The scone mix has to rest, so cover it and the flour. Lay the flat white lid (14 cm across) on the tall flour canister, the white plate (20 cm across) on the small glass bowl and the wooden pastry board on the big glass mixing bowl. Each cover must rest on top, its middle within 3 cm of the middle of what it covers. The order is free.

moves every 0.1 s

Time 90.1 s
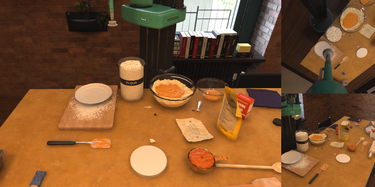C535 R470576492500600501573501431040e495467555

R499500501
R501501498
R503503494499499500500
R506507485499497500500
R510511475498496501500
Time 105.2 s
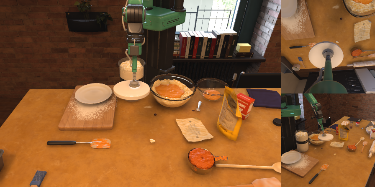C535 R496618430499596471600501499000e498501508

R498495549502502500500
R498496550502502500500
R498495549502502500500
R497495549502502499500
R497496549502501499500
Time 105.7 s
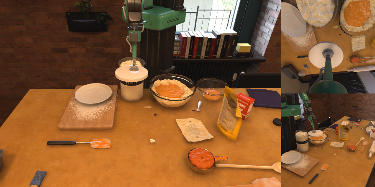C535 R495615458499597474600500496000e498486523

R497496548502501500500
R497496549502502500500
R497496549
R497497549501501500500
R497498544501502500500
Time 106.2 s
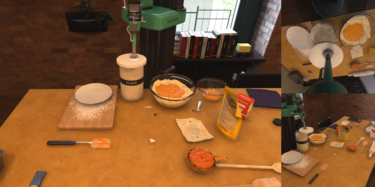C535 R494613485498597477600500493000e498477539

R497500537
R497501525501500500500e501497518
R498502514e501499511
R498502507e501499506
Re500499503
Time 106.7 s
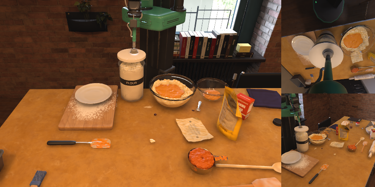C535 R493613498498598479600500492000e498475547

hold
hold
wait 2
R498499500
R498499501
hold
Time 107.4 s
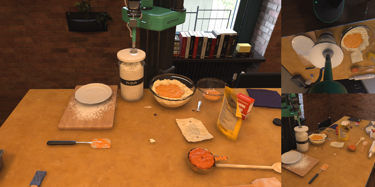C535 R493613499498598479600500492000e498475547

hold
hold
R499505499
R499510500499501499500
R498515500
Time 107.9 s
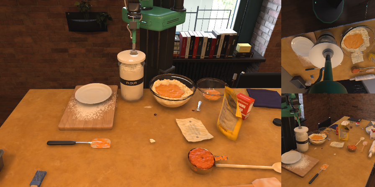C535 R493616499499598479600500491000e498476545

R498518500
R499516500
R499511500
R499508500
R499506499500500500530
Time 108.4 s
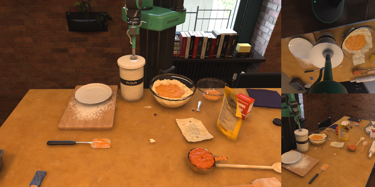C535 R493623499499598479600499491000e497482543

R499506499
hold
hold
R499499501
hold
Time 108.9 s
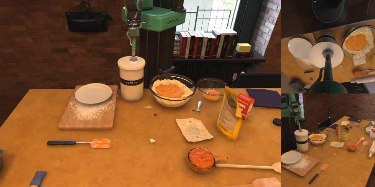C535 R493624499499598479600499491040e497483542

hold
R499500502
hold
R499500501
R496495500
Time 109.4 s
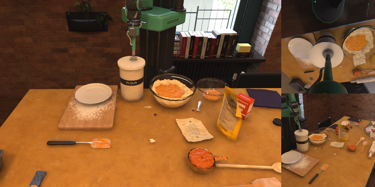C535 R493624499499598479600499491040e497483542

R492489499501501500500
R483482497502504500500
R472478496502507500500
R459482494503509500500
R450491493504510500500
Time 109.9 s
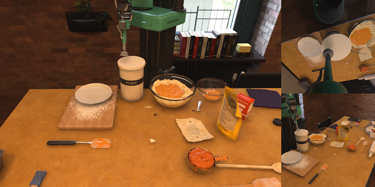C535 R478615496497599484598500480040e493477545

R447503491505511500500
R448513490505512500500
R455525490505513499500
R461534491504512499500
R466540492504511499500
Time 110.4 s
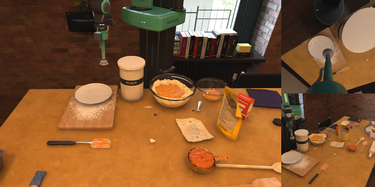C535 R453627490497600494591500459040e477488531

R471543493503510499500
R474545493502509499500
R475545493502508499500
R478542494502507499500
R483536495501505500500
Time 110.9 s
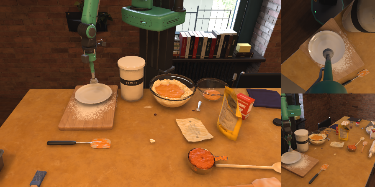C535 R440651486501600500584500445040e462510517

R488525498500503500500
R493514499499502500500
R497506500499501501500
hold
hold
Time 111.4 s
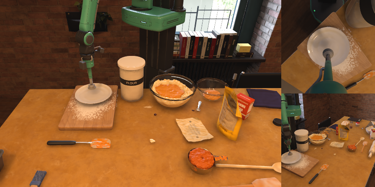C535 R437657485500600500582500443040e459518515

hold
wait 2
R500498502
R501498503
hold
R500499502
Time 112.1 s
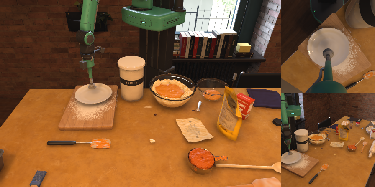C535 R438657485500600500582500443040e459518515

hold
hold
R500503501
R501507501
R501514502
R501520502
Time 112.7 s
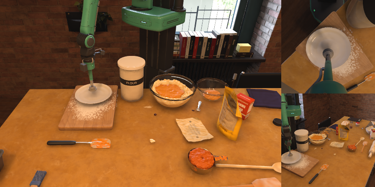C535 R438662485500600500582500443040e459521514

R502521502
R501518501
R500513501
R500508501
R500504501
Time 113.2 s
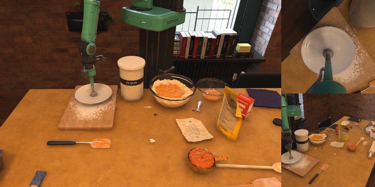C535 R438670485500600500582500443040e457528512

hold
R500499502
R500499502500500500460
hold
R500500501
hold
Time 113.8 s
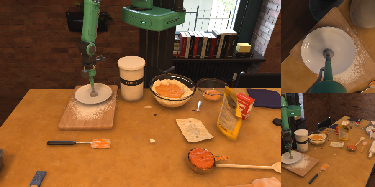C535 R438670486500600500582500443000e457529512

hold
hold
hold
hold
hold
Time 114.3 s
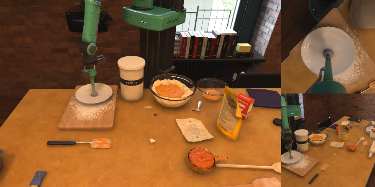C535 R439670486500600500582500443000e457529512

hold
R498500499
R497500498
hold
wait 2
R498494500
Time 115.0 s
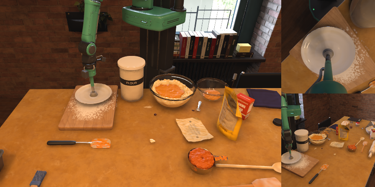C535 R438670485500600500582500443000e457530512

R498487500
R499476500
R499469501
R499472500
R499482500
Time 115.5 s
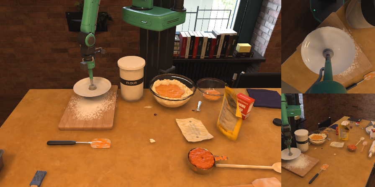C535 R438658486500600500582500443000e459519515

R498492499
hold
hold
R499499500
hold
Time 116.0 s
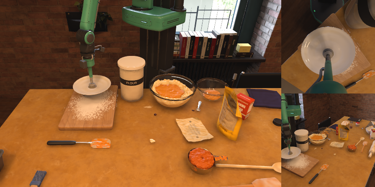C535 R438656485500600500582500443000e460517515

R501497495500499500500
R504494488500498500500
R510491476500496500500
R516489466500494499500
R521489458500492499500
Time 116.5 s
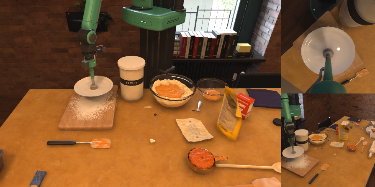C535 R443652476500600500585500448000e464517512

R526490455499490500500
R532491456499489500500
R535491460500489500500
R539491464500488499500
R543492469499488499500
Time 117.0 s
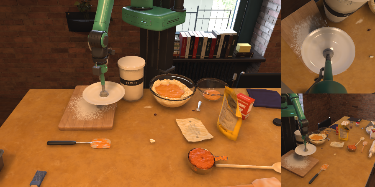C535 R461648453500600501594500467000e478520503

R547492475499487500500
R550492481499486500500
R551492488500486499500
R552493494500485499500
R553494500500485499500
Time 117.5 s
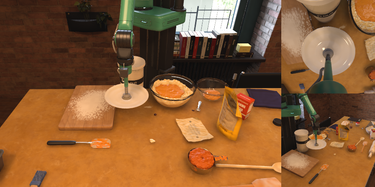C535 R490644444500600500600500493000e494519500

R553494506500485499500
R553495511500484499500
R551496515500484500500
R550497519500485500500
R549497521500485499500
